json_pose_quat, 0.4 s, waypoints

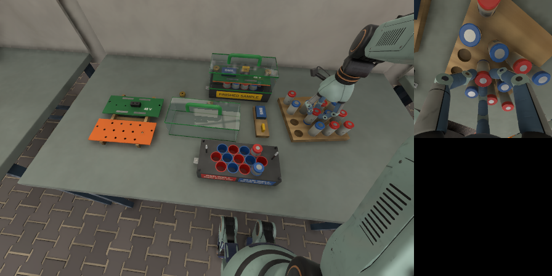R 490 -141 936, -1 -1 -100, 15 -99 1, 26, tips 0 -21 146, 19 11 146, -18 10 146. Base. Camera 45 218 1417, 50 6 -86, 12 -99 0
{"arm": {"position": [0.490, -0.141, 0.936], "rotation": [0.003, 0.997, 0.076, -0.003], "gripper": 0.026, "thumb": [0.000, -0.021, 0.146], "index": [0.019, 0.011, 0.146], "middle": [-0.018, 0.010, 0.146]}, "base": [0.000, 0.000, 0.000]}

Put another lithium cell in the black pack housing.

{"arm": {"position": [0.482, -0.133, 1.043], "rotation": [0.004, 0.998, 0.069, -0.002], "gripper": 0.011, "thumb": [0.000, -0.007, 0.140], "index": [0.000, -0.001, 0.136], "middle": [0.001, 0.000, 0.136]}}
